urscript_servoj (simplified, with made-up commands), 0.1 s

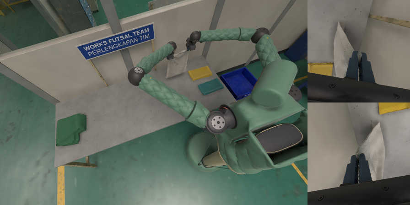R joints 93 27 -91 96 71 -82 -19, 876 2 1193, 39 0 -92, -92 0 -39, 4. L joints 113 42 -120 102 82 -60 -27, 876 219 1167, 38 0 -92, 92 0 38, 4. Torso joints 811. Base. Camera -75 601 2160, 46 -7 -88, -33 -94 -9
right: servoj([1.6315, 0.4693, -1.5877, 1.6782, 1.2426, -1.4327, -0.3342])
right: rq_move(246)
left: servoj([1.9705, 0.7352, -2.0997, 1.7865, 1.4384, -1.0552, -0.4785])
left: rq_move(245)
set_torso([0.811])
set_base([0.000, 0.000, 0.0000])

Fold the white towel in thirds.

right: servoj([1.6208, 0.4856, -1.5925, 1.7344, 1.2398, -1.4406, -0.2958])
right: rq_move(255)
left: servoj([1.9709, 0.7585, -2.1098, 1.8422, 1.4179, -1.0565, -0.4423])
left: rq_move(254)
